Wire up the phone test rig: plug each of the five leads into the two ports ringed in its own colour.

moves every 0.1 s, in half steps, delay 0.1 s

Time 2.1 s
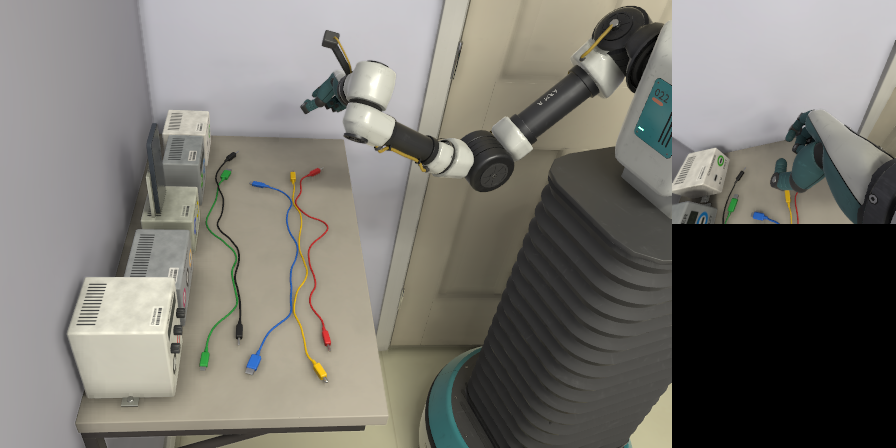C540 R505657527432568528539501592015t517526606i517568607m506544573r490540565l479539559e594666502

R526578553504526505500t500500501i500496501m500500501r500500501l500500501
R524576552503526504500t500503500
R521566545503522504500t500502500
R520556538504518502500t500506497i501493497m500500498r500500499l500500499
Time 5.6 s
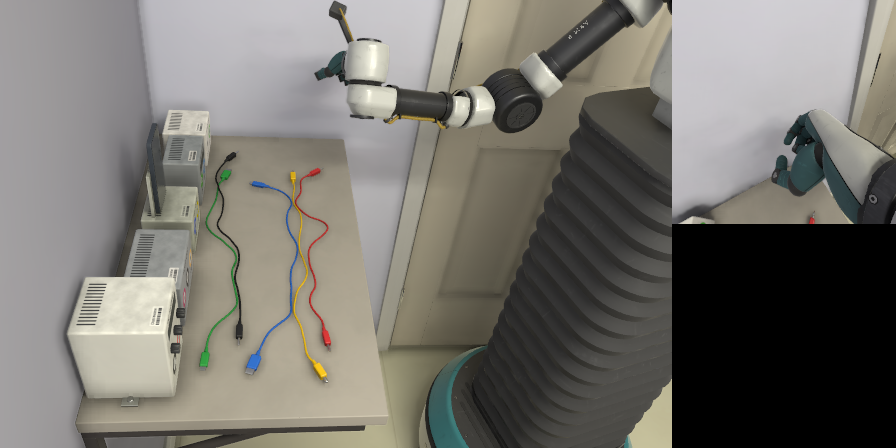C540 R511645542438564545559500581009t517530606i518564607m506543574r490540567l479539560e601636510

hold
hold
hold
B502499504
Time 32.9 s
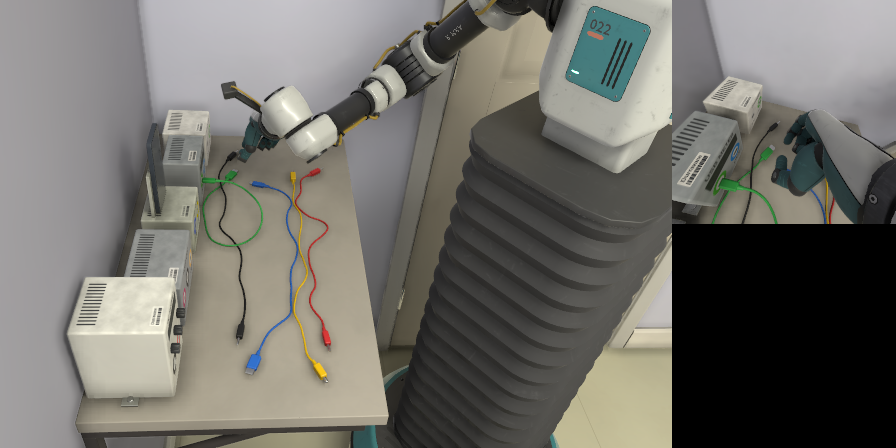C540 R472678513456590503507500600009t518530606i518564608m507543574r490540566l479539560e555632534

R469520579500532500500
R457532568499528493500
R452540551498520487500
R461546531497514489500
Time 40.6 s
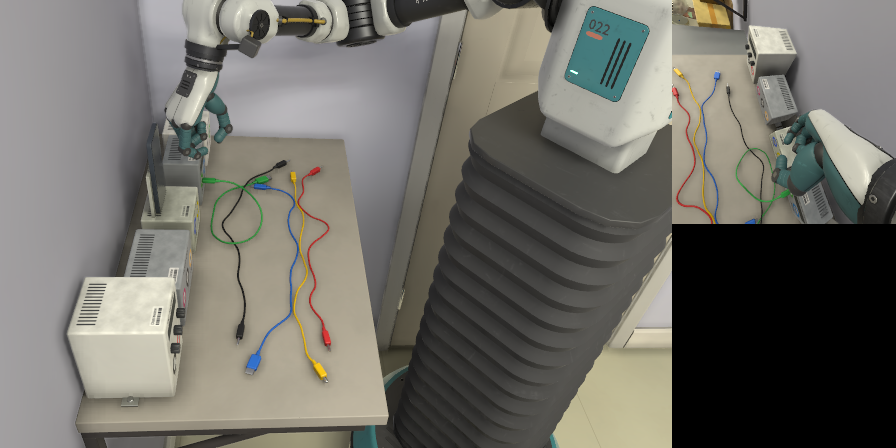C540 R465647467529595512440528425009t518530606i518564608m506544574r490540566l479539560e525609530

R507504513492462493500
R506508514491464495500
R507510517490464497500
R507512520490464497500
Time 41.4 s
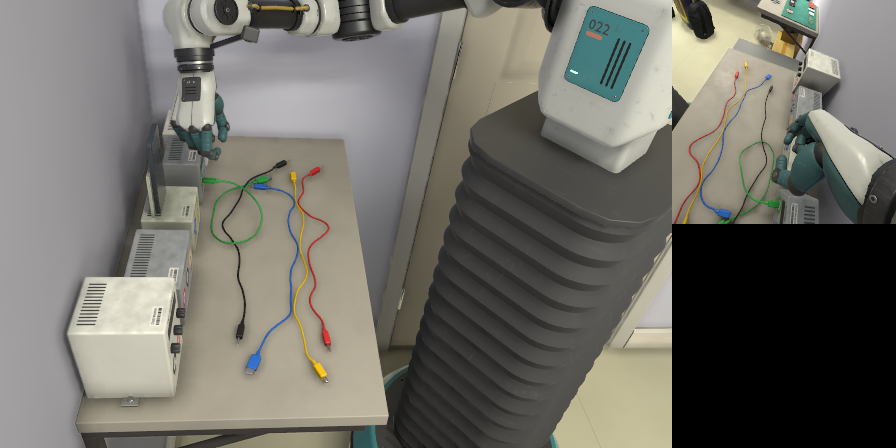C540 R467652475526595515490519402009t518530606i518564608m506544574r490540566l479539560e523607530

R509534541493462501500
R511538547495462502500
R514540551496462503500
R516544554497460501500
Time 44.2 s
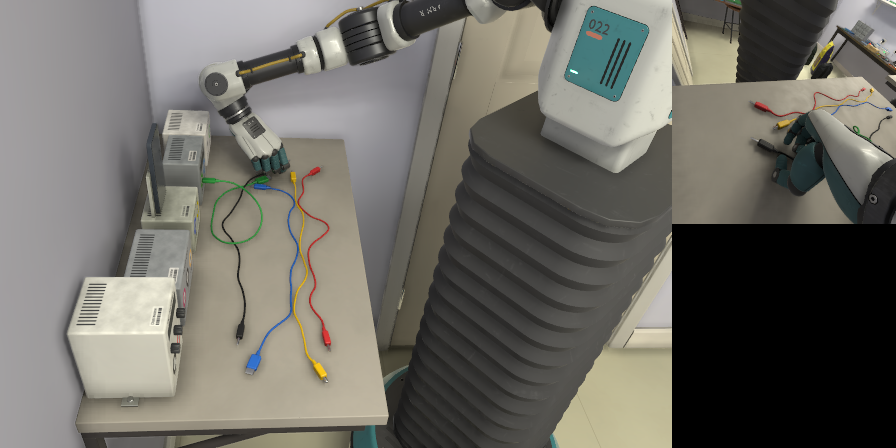C540 R486696525515598516570500428009t518530606i518564608m506544574r490540566l479539560e531617531

R506514501
R504508500
hold
hold
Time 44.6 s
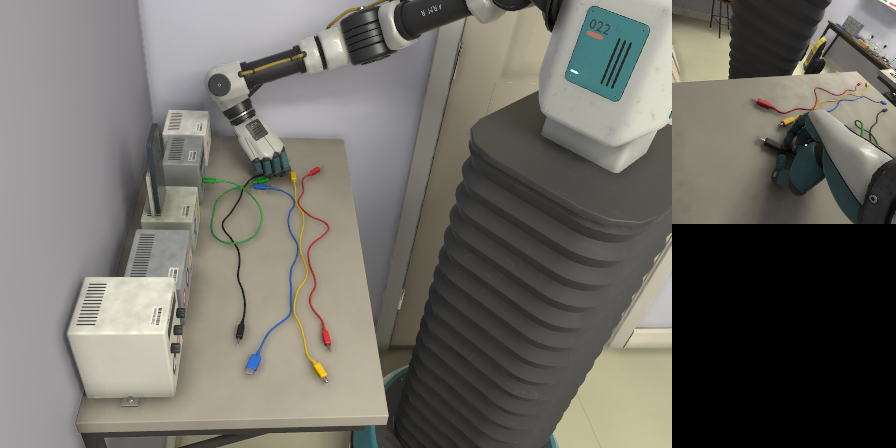C540 R487699525515598514568500427009t518531606i518564607m506544574r490540566l479539560e531618530

Rt499504501i500495501
hold
hold
Rt500502500i501495500
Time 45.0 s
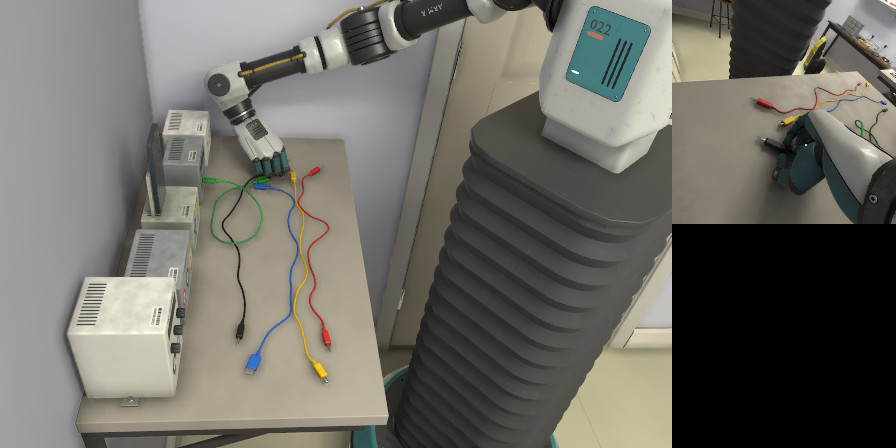C540 R487699526515598514568500427005t518533606i518561608m506544574r490540566l479539560e531618530

R505504496t500502500i501495500
Ri500495500
Rt500502501i500496501
Rt500503501i500496501
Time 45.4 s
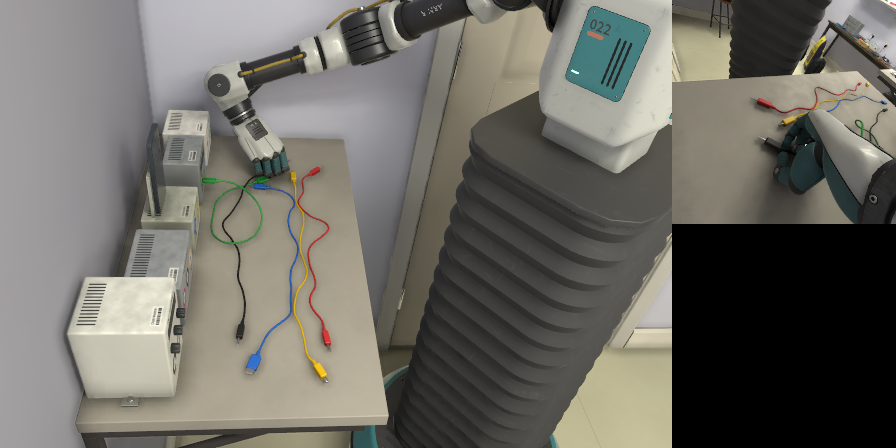C540 R487699526515598514568500427000t518535606i519556607m506544574r490540566l479539560e531618530

Ri501496501
Rt500500499i500499500
Rt500503498i501496498m500500498r500500498l500500498
Rt500507497i501493496m500500497r500500497l501500497
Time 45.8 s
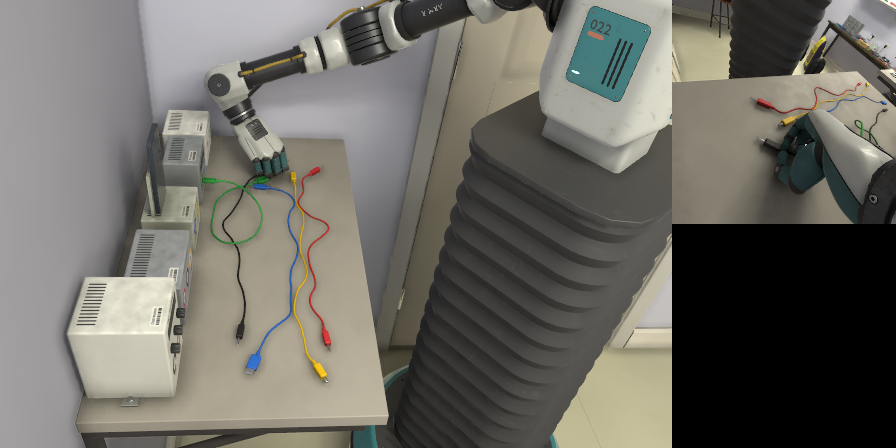C540 R487699525515598514568500427000t518536606i519553608m506544574r490540566l479539560e531618530

Rt500508497m500500497
R504498497m500500497r500500497l501501497
R504496497m500500497r500500497
R504494497m500500497l500500498
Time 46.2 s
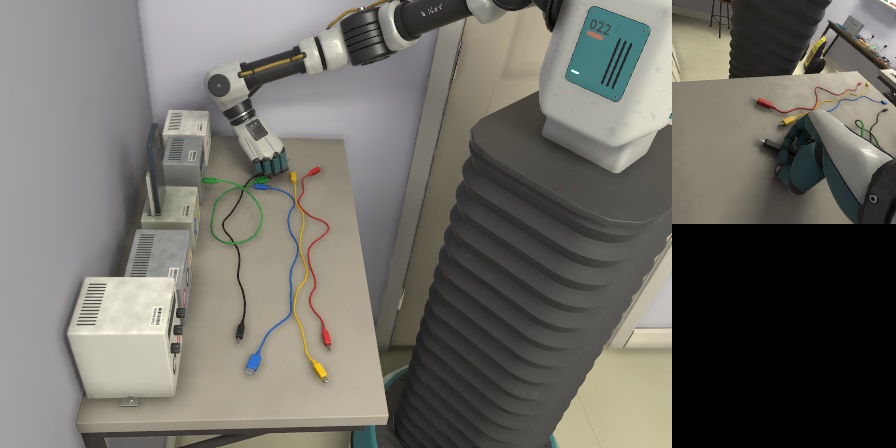C540 R487699526515598514568500427000t518537605i519553607m506544570r490540562l479540556e531618530

R504492497m500500497r500500497l500500498
R504490497t501506498i501494497m500500497l500500498
R504486497t501503499i501496498m500500497r500501497l500501498
R503478499i501497499m500500497l500501498
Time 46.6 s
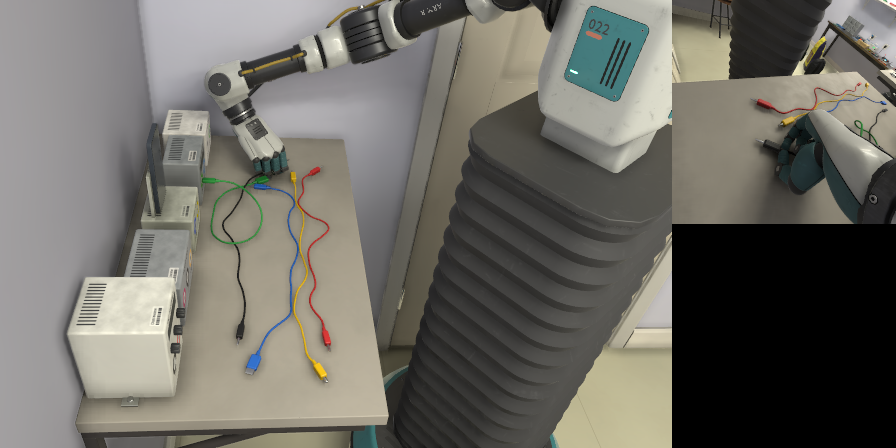C540 R487698525515598514568500427000t517538606i519553607m506544567r490540559l479540554e531618531

R503472499
R504468497t500503499i500496498m500501500r500502500
R504466497i500496498m500500501
R504476497
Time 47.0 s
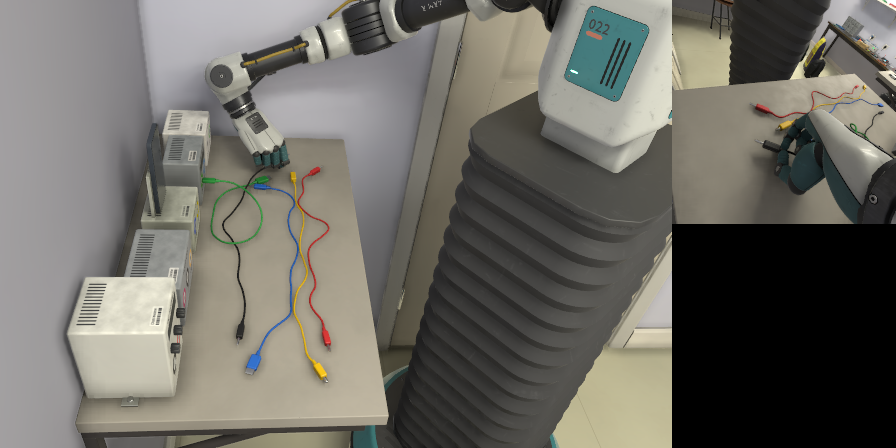C540 R487693525515598514568500427000t517537606i519553608m506544564r490542558l478541552e532612536

hold
hold
hold
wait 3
R505494498
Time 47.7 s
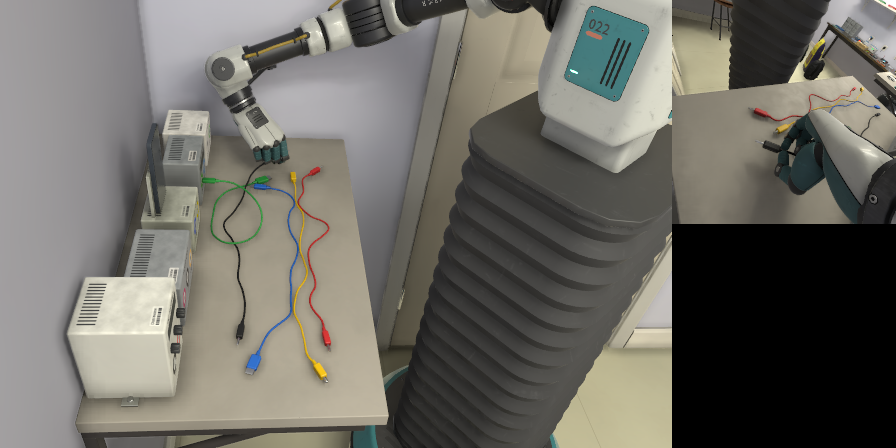C540 R487692525515598514568500427000t517537606i519553608m506544565r490543558l478541552e532612537

hold
R503496499
hold
R504492497
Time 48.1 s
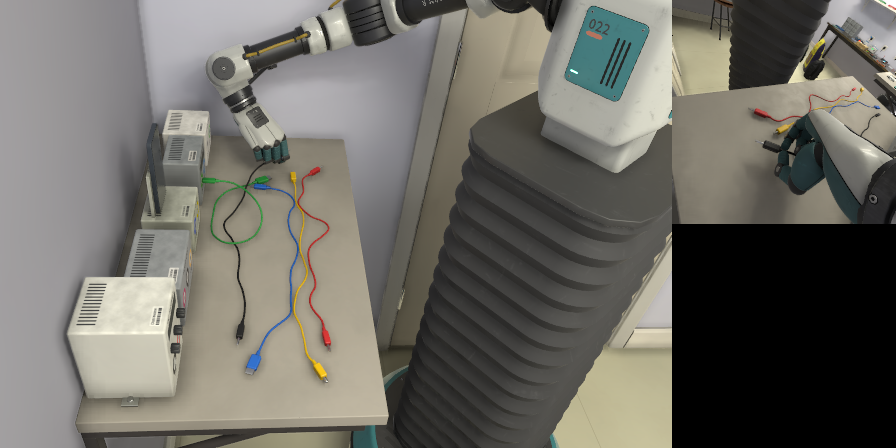C540 R487692525515598514568500427000t517537606i519553608m506544565r490543558l478541552e532611537

R506476497504500497500
R511462497505500496500
R514456496506500494500
R512460495
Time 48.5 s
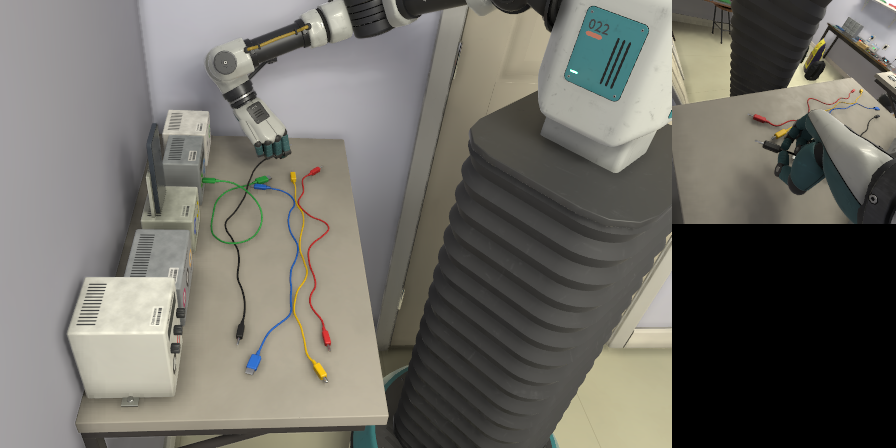C540 R488687525517597516568500427000t517537606i519553608m506544565r490543558l478541552e532608540

R507474495502502496500
hold
hold
hold
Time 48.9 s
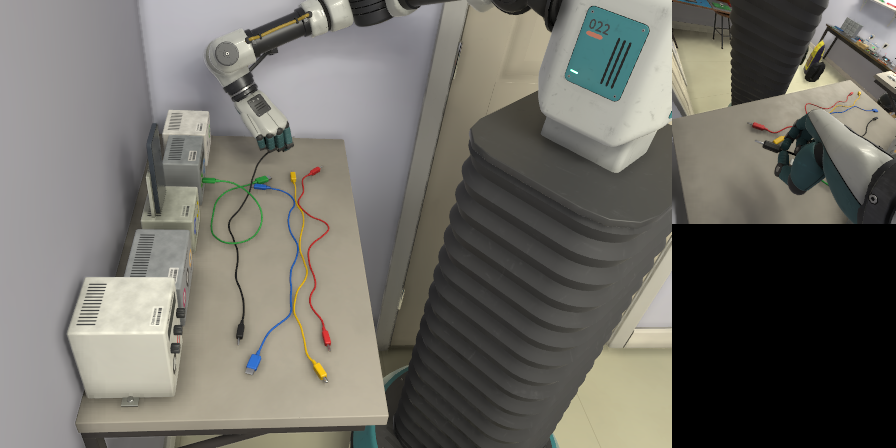C540 R489683525519597518568500426000t517537606i519553608m506544565r490543558l478541552e531603543

B497503500
B490512500
B480522500
R514490499 B473531499
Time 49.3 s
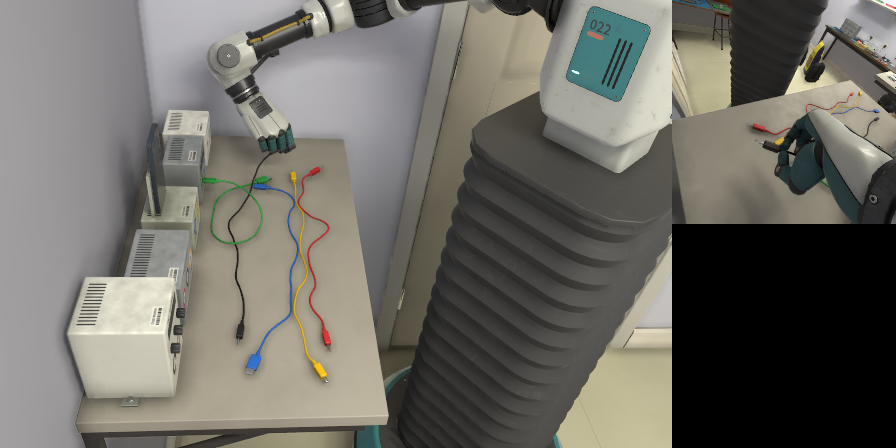C540 R492684524520596517567499426000t517537606i519553608m506544565r490543558l478541552e534603542

B469536499
B469536499
B472531500
B480522500
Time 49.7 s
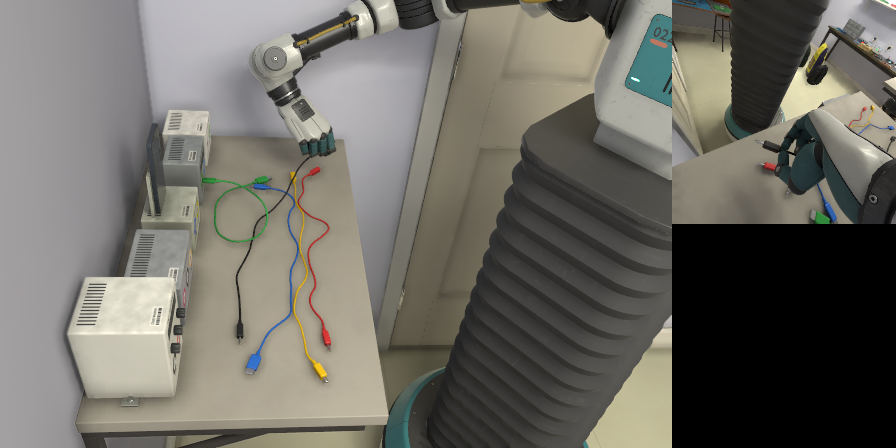C540 R514682522519597518567500426000t517537606i519553608m506544565r490543558l478541552e553602541

B490512500
hold
hold
hold
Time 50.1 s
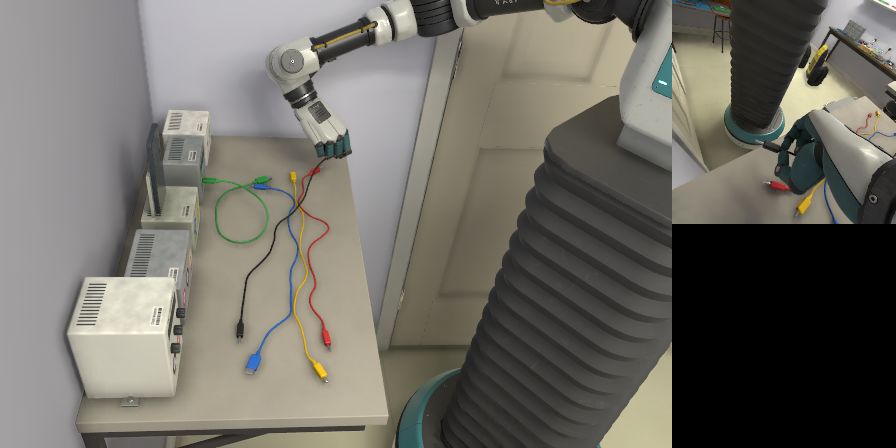C540 R519683522519597517567500426000t517537606i519553608m506544565r490543558l478541552e561605538

hold
hold
hold
hold
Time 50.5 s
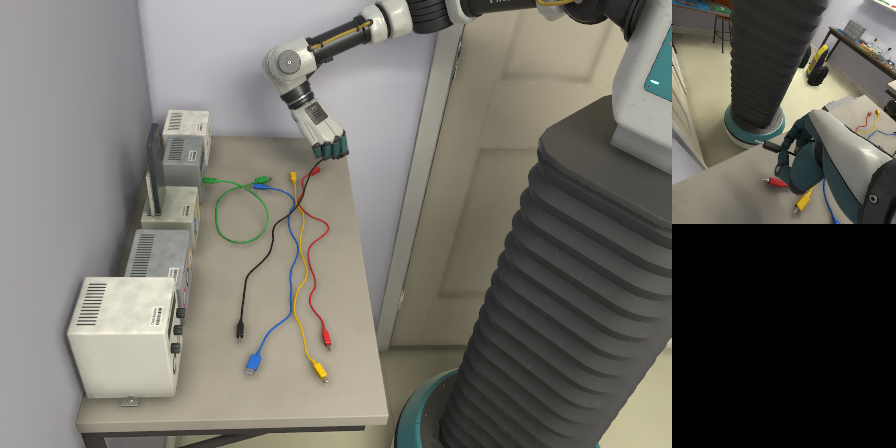C540 R519683522519597517567500426000t517537606i519553608m506544565r490543558l478541552e561603540

hold
hold
B502499501
R504496497 B509492508
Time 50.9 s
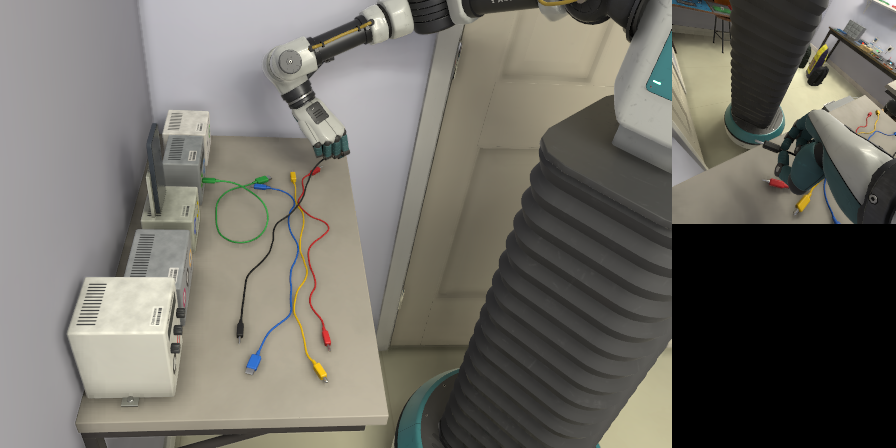C540 R518683522519597517567500426000t517537606i519553608m506544565r490543558l478541552e560603539

B520481519
B531471529
B537465534
B538464535
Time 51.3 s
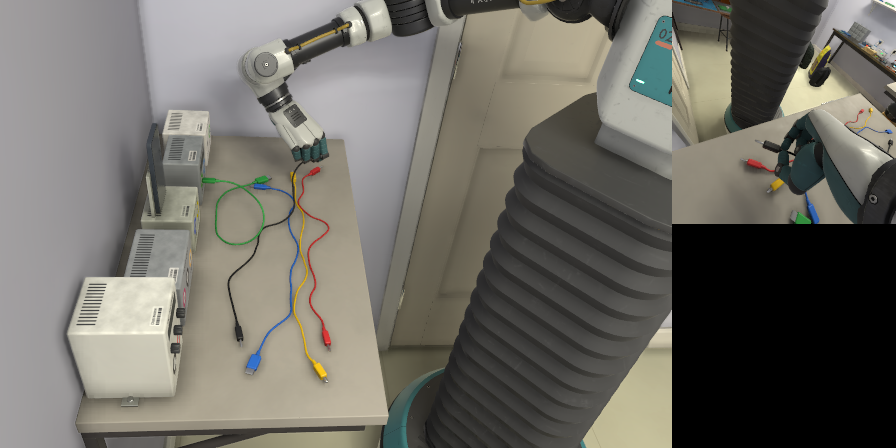C540 R503682514518597518572500430000t517537606i519553608m506544565r490543558l478541552e547604535

B532469530
B522479521
B510491509
hold
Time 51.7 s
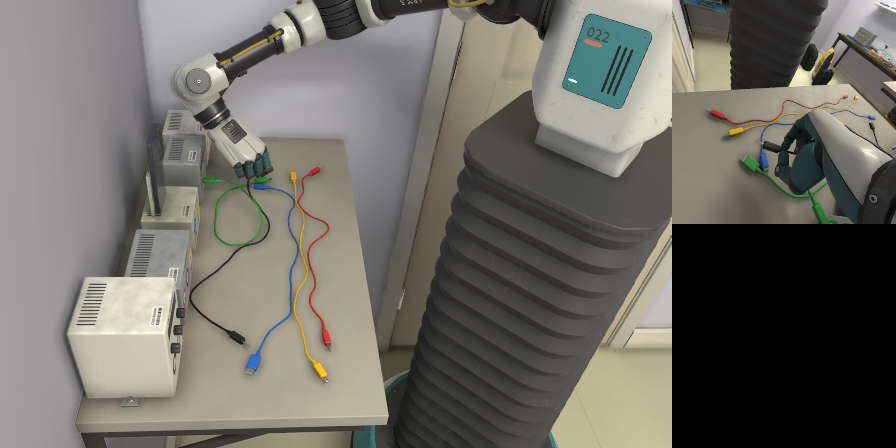C540 R479684502518596520577499436000t517537606i519553608m506544565r490543558l478541552e521602527

hold
hold
hold
hold
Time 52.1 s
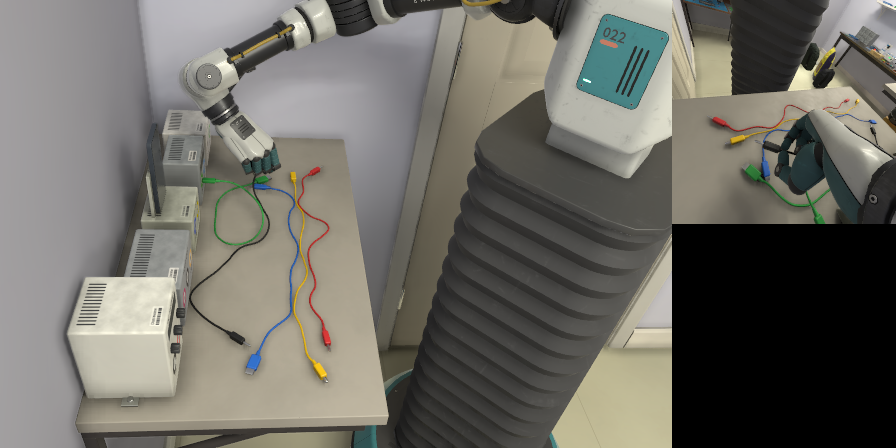C540 R483682503516597520577500436000t517537606i519553608m506544565r490543558l478541552e521602527

hold
hold
hold
hold
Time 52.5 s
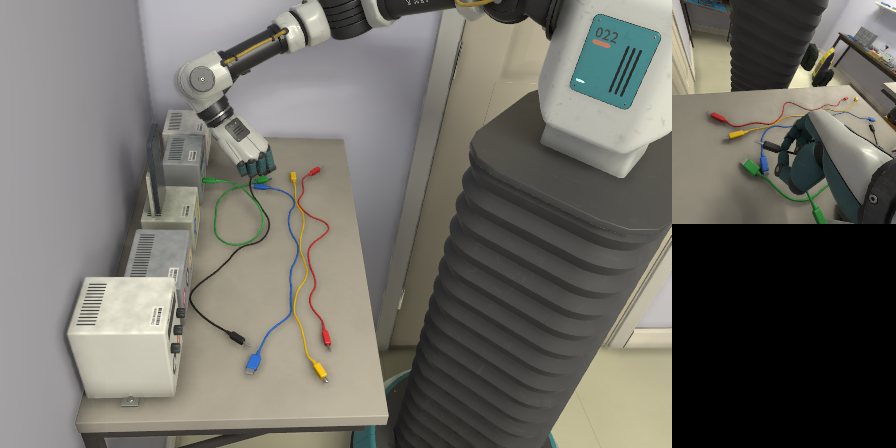C540 R481683503517597520577500436000t517537606i519553608m506544565r490543558l478541552e520603526

hold
hold
R498496483504508502500
R493494462507516504500
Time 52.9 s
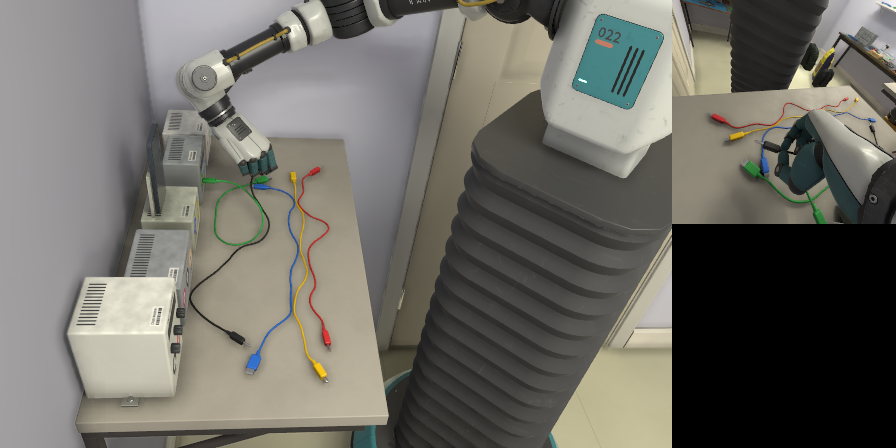C540 R481683503517596520577500436000t517537606i519553608m506544565r490543558l478541552e520603526

R488490441510526507500
R486486429511532508500
R484482423511536508500
R486480420510538507500
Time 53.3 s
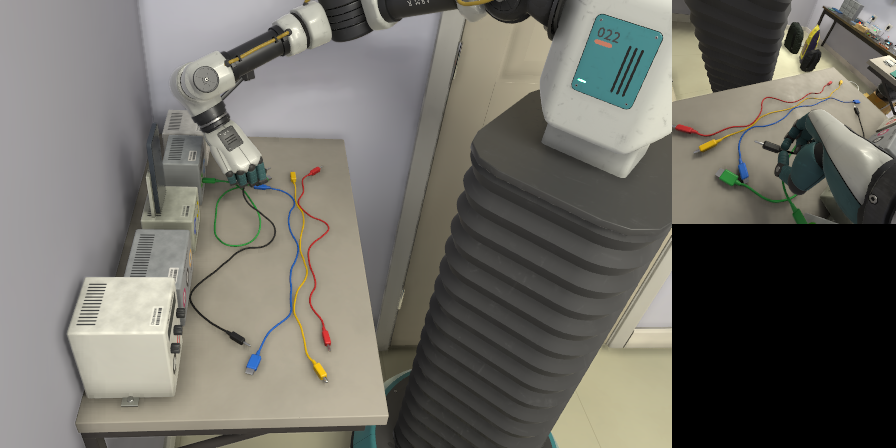C540 R478681489517596524560510420000t517537606i519553608m506544565r490543558l478541552e520605524

R488480421508538507500
R491480420508538507500
R494480422508538507500
R497480421506538506500
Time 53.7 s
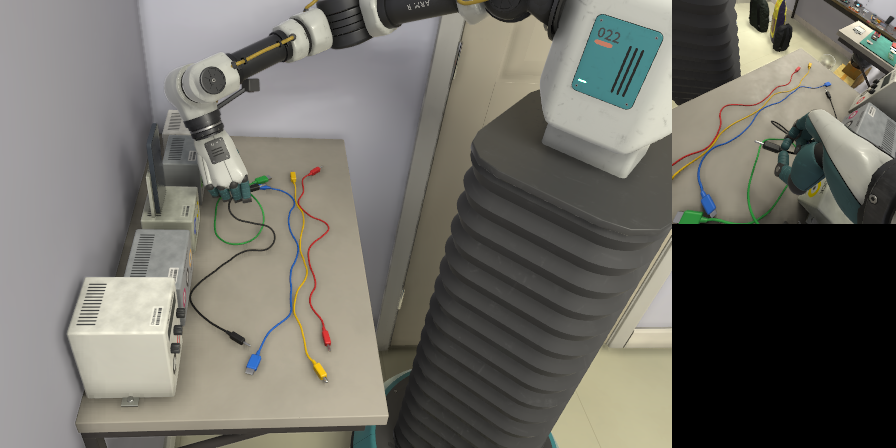C540 R475677472519595525535517408000t517537606i519553608m506544565r490543558l478541552e520607522

R501482423506538506500
R505484423506540506500
R507486429506540506500
R509490432506538506500
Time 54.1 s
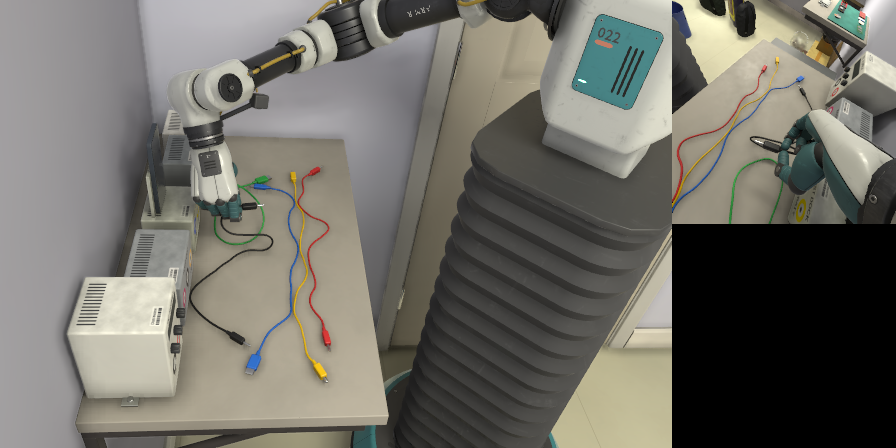C540 R475675458522594524511522403000t517537606i519553608m506544565r490543558l478541552e521611519

R511492438506538506500
R511494442506538506500
R511494447505540507500
R509494453505538507500
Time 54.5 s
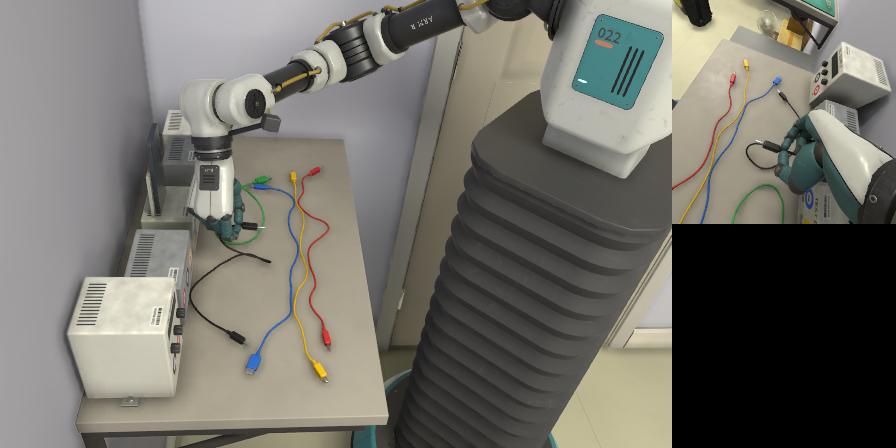C540 R477674445525594522483526405000t517537606i519553608m506544565r490543558l478541552e524619515

R509492457502538508500
R509492462501538507500
R507492465501538507500
R506492467501538507500
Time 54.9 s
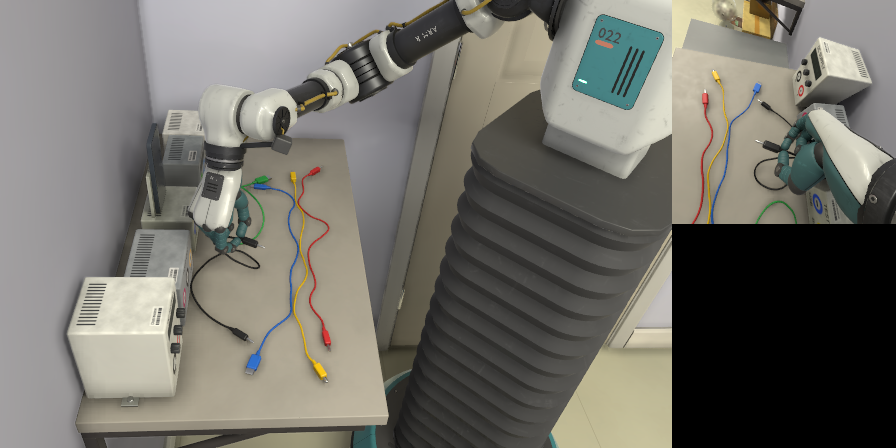C540 R479672437526595516456526414000t517537606i519553608m506544565r490543558l478541552e528627510

R505490473501538507500
R503492477499540506500
R501492480499540506500
R502492483499538506500
